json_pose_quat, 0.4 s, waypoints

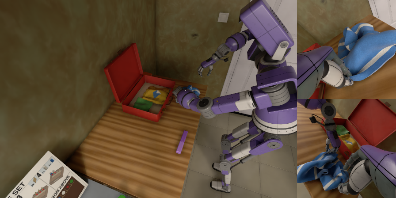R 360 -264 203, -1 0 -100, 92 40 -1, 37, tips 15 21 124, 21 72 125, 4 73 125, -12 73 121. L 504 -106 18, 1 -5 -100, -14 99 -5, 2, tips 16 -36 126, 21 -52 126, 4 -53 126, -13 -47 122. Base. Camera 344 953 1009, 28 -68 -67, -94 -35 -3
{"right": {"position": [0.360, -0.264, 0.203], "rotation": [0.003, -0.546, -0.837, 0.002], "gripper": 0.037, "thumb": [0.015, 0.021, 0.124], "index": [0.021, 0.072, 0.125], "middle": [0.004, 0.073, 0.125], "ring": [-0.012, 0.073, 0.121]}, "left": {"position": [0.504, -0.106, 0.018], "rotation": [0.002, -0.072, 0.997, -0.026], "gripper": 0.002, "thumb": [0.016, -0.036, 0.126], "index": [0.021, -0.052, 0.126], "middle": [0.004, -0.053, 0.126], "ring": [-0.013, -0.047, 0.122]}, "base": [0.000, 0.000, 0.000]}

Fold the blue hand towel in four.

{"right": {"position": [0.367, -0.255, 0.194], "rotation": [0.003, -0.566, -0.824, 0.001], "gripper": 0.042, "thumb": [0.015, 0.018, 0.124], "index": [0.021, 0.075, 0.125], "middle": [0.004, 0.076, 0.125], "ring": [-0.012, 0.076, 0.121]}, "left": {"position": [0.506, -0.098, 0.027], "rotation": [0.003, -0.079, 0.997, -0.022], "gripper": 0.000, "thumb": [0.018, -0.065, 0.114], "index": [0.019, -0.035, 0.119], "middle": [0.004, -0.046, 0.122]}}
